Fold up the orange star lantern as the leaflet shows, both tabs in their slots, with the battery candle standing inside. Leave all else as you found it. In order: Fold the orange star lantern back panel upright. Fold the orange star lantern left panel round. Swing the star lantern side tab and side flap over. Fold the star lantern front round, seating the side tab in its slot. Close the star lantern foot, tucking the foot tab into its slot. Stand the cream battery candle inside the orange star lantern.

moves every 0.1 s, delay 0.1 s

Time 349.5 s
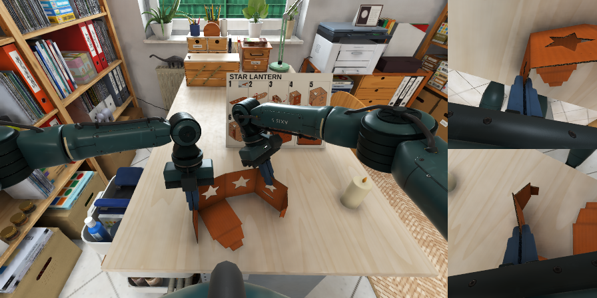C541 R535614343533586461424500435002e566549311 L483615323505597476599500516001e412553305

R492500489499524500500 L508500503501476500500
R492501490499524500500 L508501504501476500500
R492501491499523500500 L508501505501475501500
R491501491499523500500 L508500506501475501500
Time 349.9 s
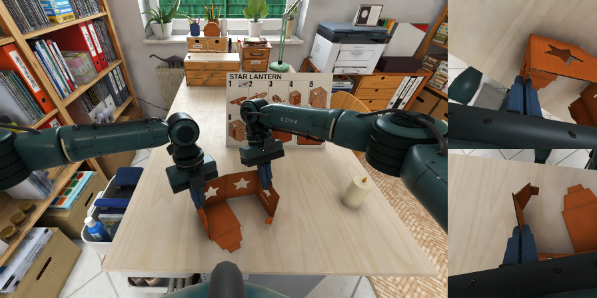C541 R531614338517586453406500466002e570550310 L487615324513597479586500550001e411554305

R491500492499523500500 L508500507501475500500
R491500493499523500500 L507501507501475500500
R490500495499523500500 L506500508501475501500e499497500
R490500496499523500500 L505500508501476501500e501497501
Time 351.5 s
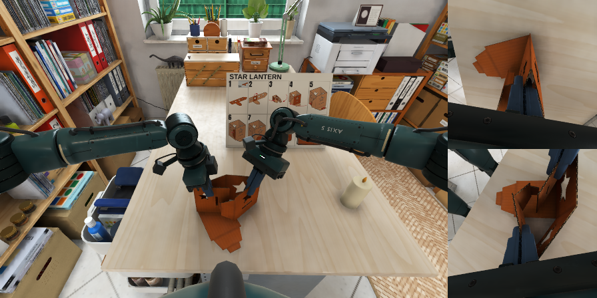C541 R517614335461585465434500575002e592554303 L492615334525597499501501600001e410555304

R500500501
R499500502
R497500503500501500500
R496500503
R496500503
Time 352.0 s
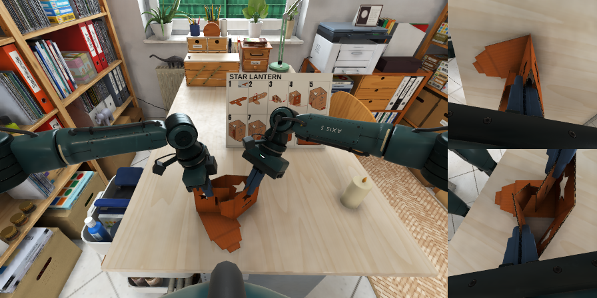C541 R517614336461585466434500575002e591554303 L492615334525597499501500600001e410555304

R497500504
R497500505
R496500505
R495500505
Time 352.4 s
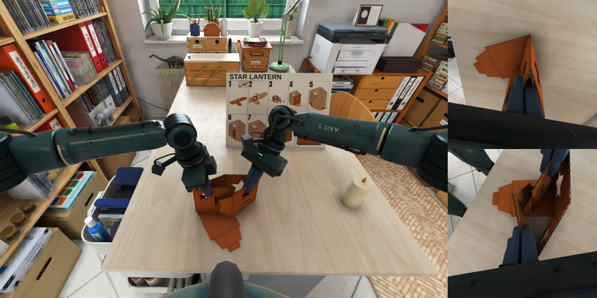C541 R516615338461585466435500576002e590554304 L492615335525597499501500600001e409555304

R495500506
R496500507
R497500507
R497500506
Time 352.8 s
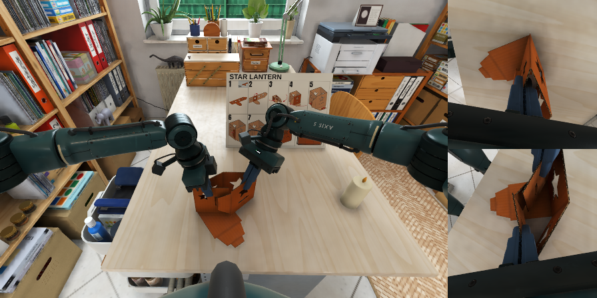C541 R515614340461585466434500575002e587554305 L492615334524597499501501600001e410555304

hold
R499500501
hold
hold
L501500500501500500512
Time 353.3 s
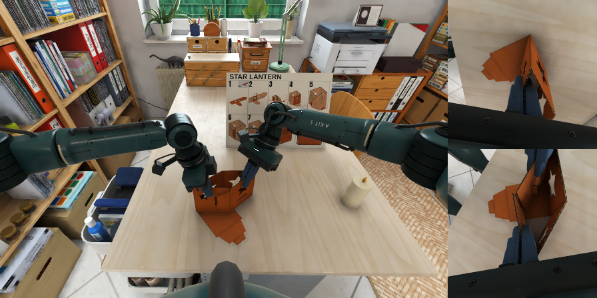C541 R514614342461586466434500575002e585554306 L492615334524597499501501600001e410555304

hold
hold
hold
L502499500500500498500
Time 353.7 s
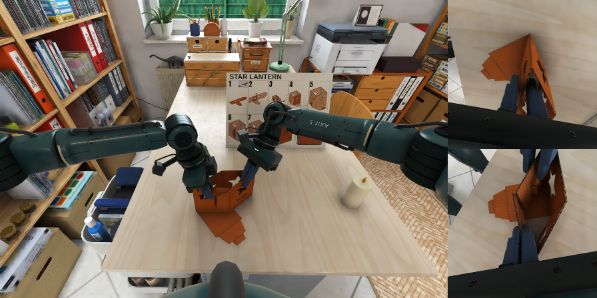C541 R514614342461585466434500575002e585554306 L492615334524597500501500600013e410555304

L505499498500500492500
L510500497500500485500
L516502497499501479500
L517503498500501479500
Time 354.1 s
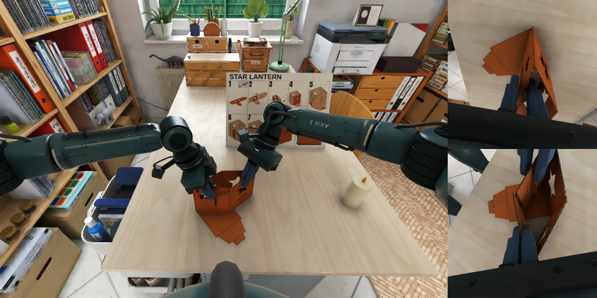C541 R514614342461585466434500575002e585554306 L494615334532595500501500600013e407558302

R500500500 L514504500500500483500
L510503501500500488487
L504502502
hold
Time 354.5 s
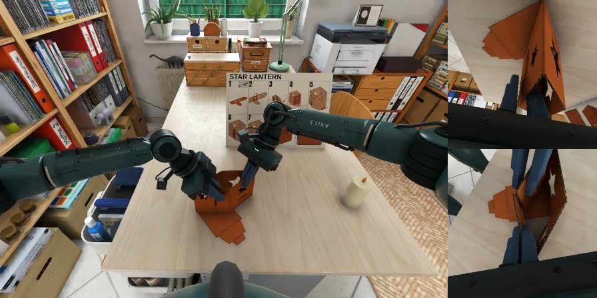C541 R514614342461585466434500575002e585554306 L501616333558582499501500600011e403565297

L501500500
hold
hold
hold
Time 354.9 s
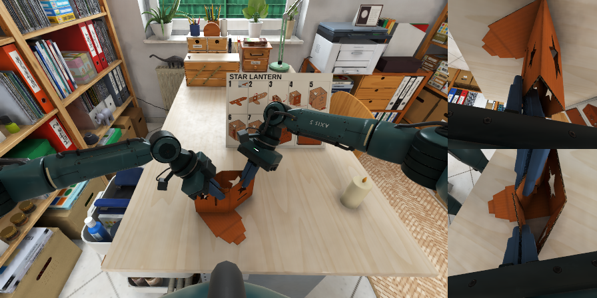C541 R514614342461586466434500575002e585554306 L501616334558581499501501600003e403566297

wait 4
L500499500
hold
hold
hold
R500501502500500500510
R500501503500499500507 L500499499501501499500
L500499498500502500500e499496501
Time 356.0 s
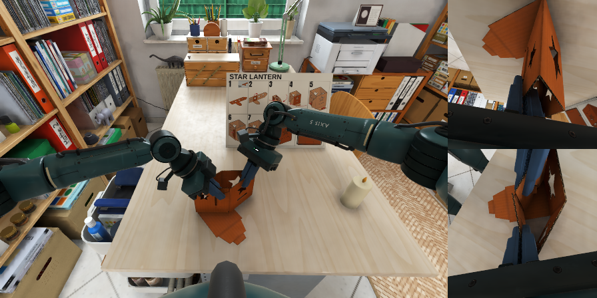C541 R514614342461586466434500575006e585554306 L501616334558581499501500600003e403565297

R501500499 L500500496500505500500
R501500496 L500500493500509499500
R500500493 L500500490500513499500
R500500490500501500500 L499500487500518500500
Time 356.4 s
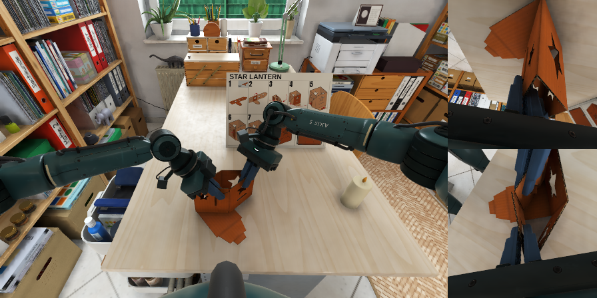C541 R514614341461586466433500574007e585554306 L501616333558581496507500600003e403565297

R499500487 L497500484500522500500
R497499486500501500500 L495500482500525500500
R496499486 L494501482500526500500
R495499487500501500500 L493501483500525500500
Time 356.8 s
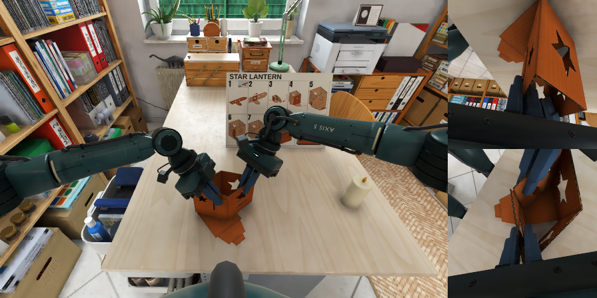C541 R514614336461586466434500575008e589554304 L500616328556581483530500595003e405565298

R494499488500501500500 L492501484499525500500
R491498489 L490501484499526500500
R490498490500501500500 L490501485499525500500
R490498491 L491501488500521501500
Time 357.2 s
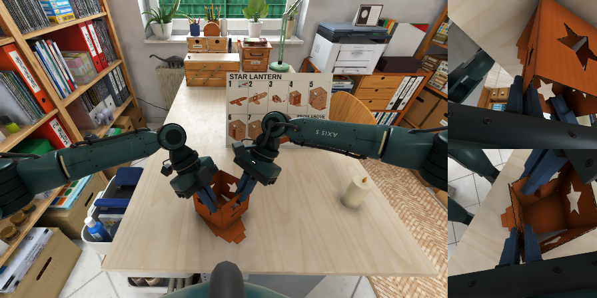C541 R510614330461586466435500576008e591553304 L496616322545581463564500577003e408566300

R491498494 L492501491500516501500
R495499498 L495501494499510500500
R498499500
hold
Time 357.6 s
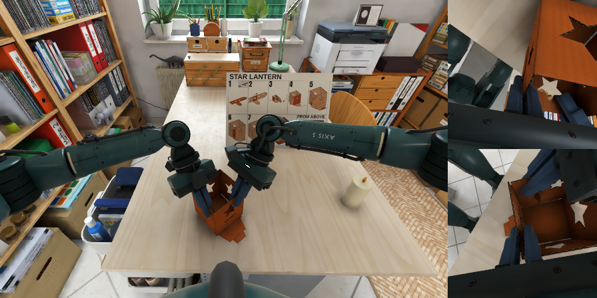C541 R507614326461586466435500576008e590553304 L493616319537581454579500562003e410565301

L500501498500502501500
R500499501501500500508
R501498500
R502495498
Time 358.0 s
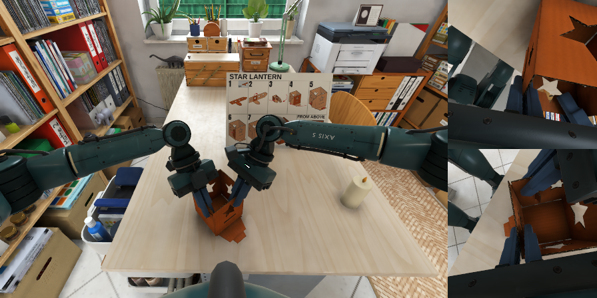C541 R507614326461586467435500576011e590553304 L493616319536581453579500561003e411565302

R505490497
R507484499500499501534
R511481505502495504500
R516481512506489507500 L500500500
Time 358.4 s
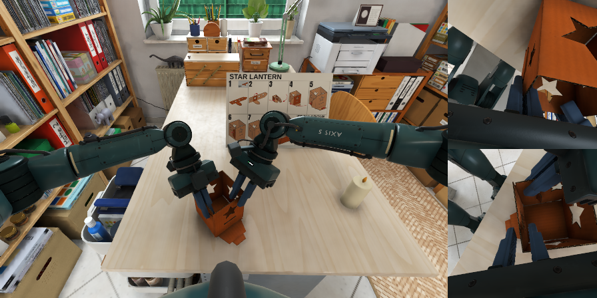C541 R509610326461586467435499576025e592551303 L493616318535581453580500560003e411565302

R525486520510482512500 L500498500502500498500e495496499
R531491525513476516500 L500494501505500496500
R534495527514473519500 L500489502509501493500
R534498528516471520500 L500485504513501489500
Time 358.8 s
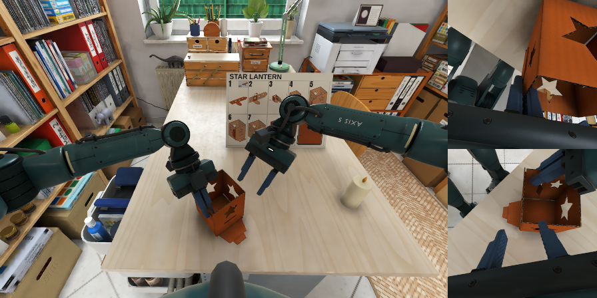C541 R519603333455583468420478556050e598551300 L493615318537582456580496560003e409564301

R530502526518471520500 L499482505517501486500
R525506522519472520500 L499478505519501485500
R519511518520473520500 L500476505520502484500
R515515515521473519500 L500476505519502484500
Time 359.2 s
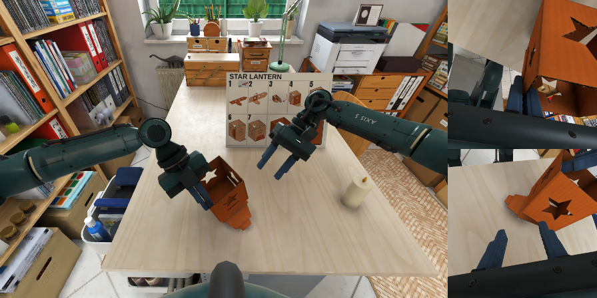C541 R532603345444576467418444511050e600557298 L492607320552581475578467554003e399563295

R512516512520475519500 L500479504517502486500
R511515511519478517500 L500482503515501488500
R508512508514483513500 L500487502511501491500
R505507505509489509500 L500491502506501494500
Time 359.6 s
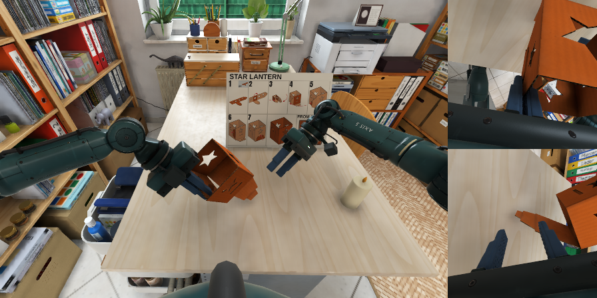C541 R538610350436569466441428465050e596563298 L492598322568573494569439540003e390563287

R502503502505494504500 L500496501503500497500
hold
hold
L500500500
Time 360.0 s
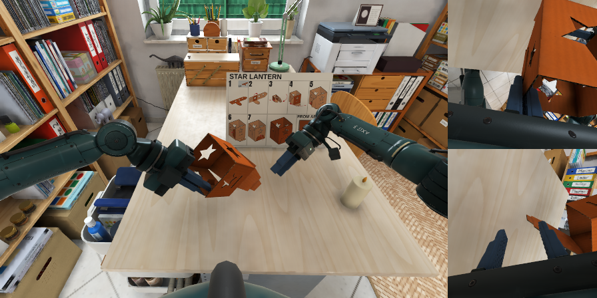C541 R539612352435567465451427452050e594564299 L492595322572569498565433535003e388563285

R500501500501500501470
R498502499505495503500
R494504497511489505500
R490507494518482509500
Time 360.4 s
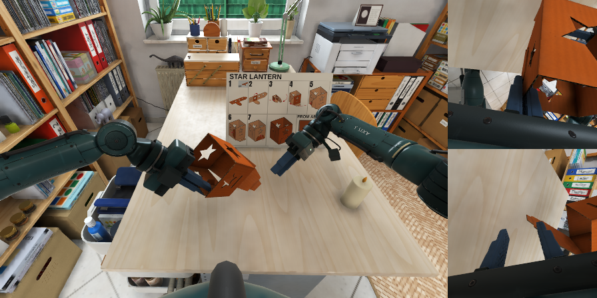C541 R539612352434567465452427451044e594565299 L492595322572569498565433535003e388563285

R488510492523477512483
R486511492525475513500
R485511492523477511500
R484513491516484508500
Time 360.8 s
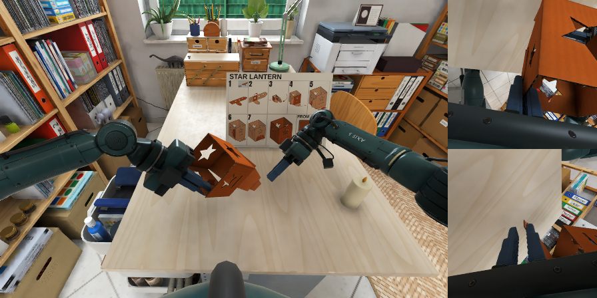C541 R534616349435567466486444418014e594568297 L492595322572569498565433535003e388563285

R484514491508491505500
R487513493503497502500
R491510495501499500486
R496505498
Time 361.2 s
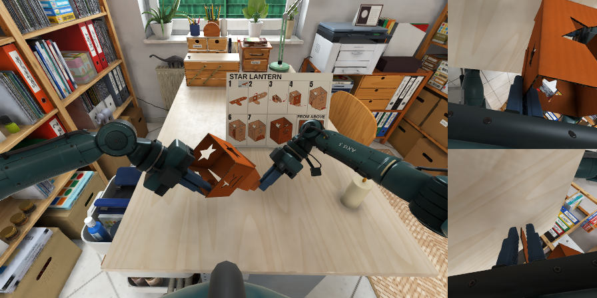C541 R527621345435568466504458409014e593572296 L492595322572569498565433535003e388563285

hold
R500500500500501500500
hold
hold
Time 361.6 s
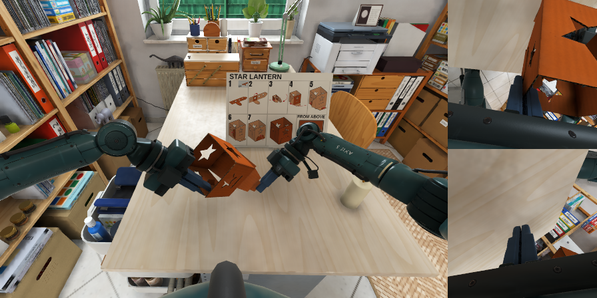C541 R526623344435568466504458409001e593573296 L492595322572569498565433535003e388563285

hold
R500499499495505498500
R500499498489511495500
R499497496482519491500
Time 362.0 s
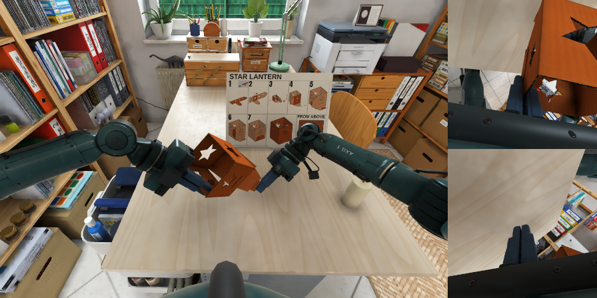C541 R526622344435568466498453412001e593573296 L492595322572569498565433535003e388563285

R499496494476525487500
R498495494473528486500
R497495495473528486500
R496494496473528486500e505490501
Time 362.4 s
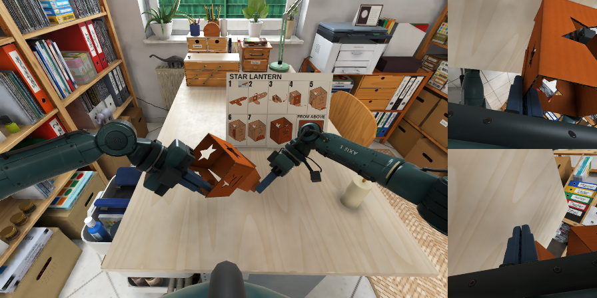C541 R526621342435568466459431441001e596571295 L492595322572569498565433535003e388563285

R496494497473529486500
R496494498472529486500
R495495499472529486500
R494495500473528485500
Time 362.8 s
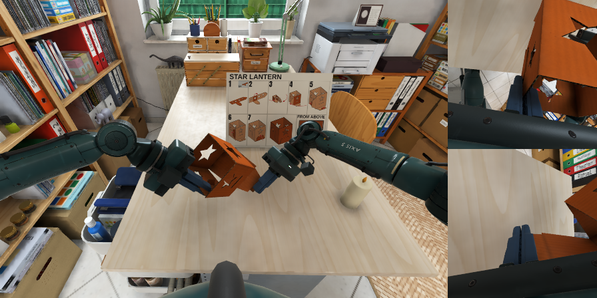C541 R524619341434567466432428488001e597568296 L492595322572569498565433535003e388563285

R494495501473528485500
R495496502473529486500
R495496503473529486500
R495496502473529485500
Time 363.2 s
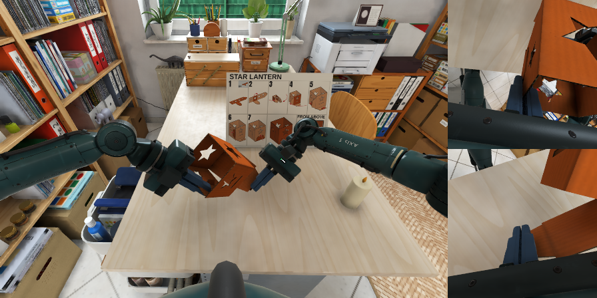C541 R521617341434567466427455551001e597565297 L492595322572569498565433535003e388563285

R494495501473529485500
R494494499473528486500
R493493498473528486500
R493492499473529485500
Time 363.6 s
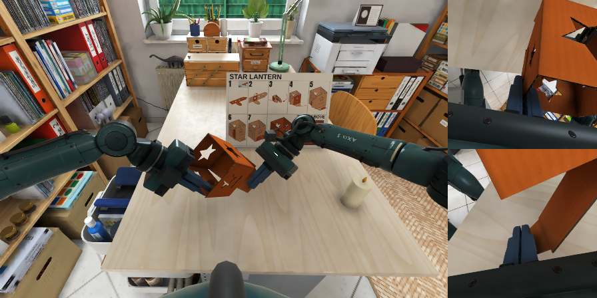C541 R519614341435567466452498588001e596561299 L492595322572569498565433535003e388563285

R492492500472529485500
R492493501472529486500
R492494503473529486500
R492494504473528485500
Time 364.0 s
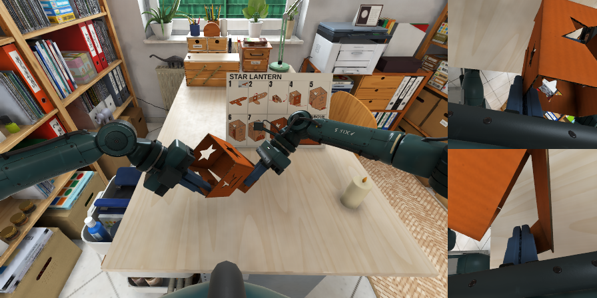C541 R516611341434567466490537592001e595557301 L492595322572569498565433535003e388563285

R492495505473527486500
R494497506478523488500
R496498505483518491511
R498499502491510495500
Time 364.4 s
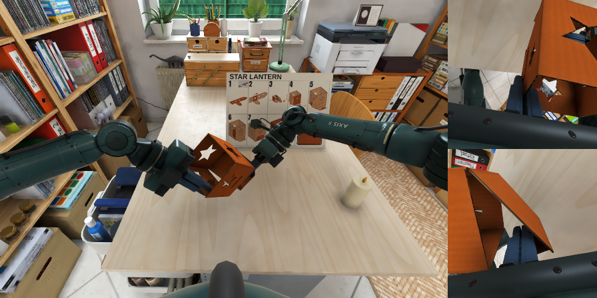C541 R513609343435568466536567565001e592553303 L492595322572569498565433535003e388563285

R499500501
hold
R500500500500500500500
hold
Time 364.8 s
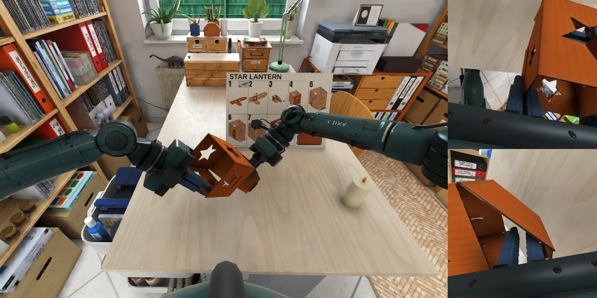C541 R512609344435568466541569559012e591552304 L492595322572569498565433535003e388563285

hold
R504496502
R508492504
R513486507
R517483509500499500488 L500500500499500500500
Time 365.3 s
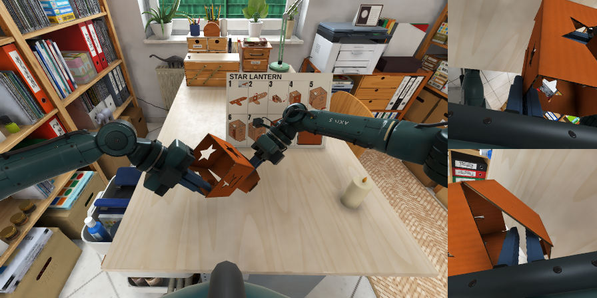C541 R513608344435568466542569559012e591552303 L492595322572569498565433535003e388563285

R519484507505497502500 L502500501497498501500
R518489503511493503500 L504500502494495503500
R515498497519487506500 L507500503488492506500
R511507493527482508500e523502485 L510500505484489508500
